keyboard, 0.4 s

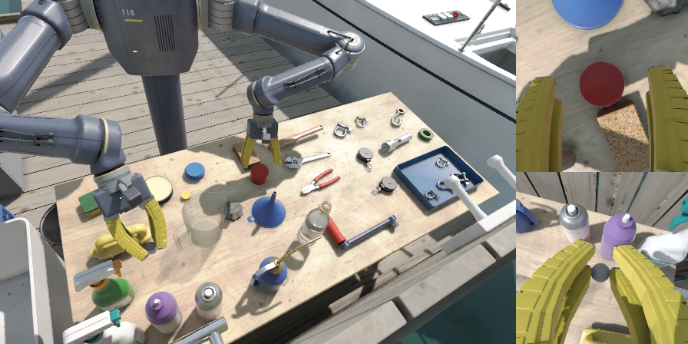R -148 593 221, 42 71 -57, -80 1 -59, 17. L 103 766 598, 7 91 -41, -99 0 -17, 90. Camera 1748, 10 80 59, 99 -12 0

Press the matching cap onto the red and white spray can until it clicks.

R> a10 r6 s25 e5 x17 L> d1 f1 x1
